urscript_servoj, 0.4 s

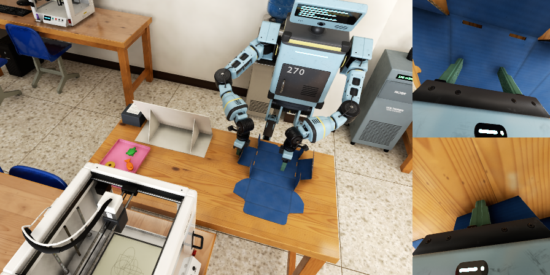R joints 68 38 -84 80 67 -75 -33, 478 -258 12, 0 -3 -100, -98 22 0, 0. L joints 72 3 -92 59 69 -75 -33, 476 -4 15, 0 -1 -100, 100 -4 0, 80. Torso joints 516. Base. Camera 1653 -191 1219, -71 -16 -69, -27 96 6
servoj([1.1800, 0.6583, -1.4671, 1.3884, 1.1711, -1.3079, -0.5823]) # right
rq_move(255) # right
servoj([1.2613, 0.0487, -1.5992, 1.0384, 1.2070, -1.3044, -0.5712]) # left
rq_move(71) # left
set_torso([0.516])
set_base([0.000, 0.000, 0.0000])

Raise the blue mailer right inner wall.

servoj([1.2128, 0.6676, -1.4465, 1.4462, 1.1914, -1.3549, -0.5570]) # right
servoj([1.2476, 0.0432, -1.6020, 1.0161, 1.2074, -1.2858, -0.5840]) # left
rq_move(70) # left
set_torso([0.515])
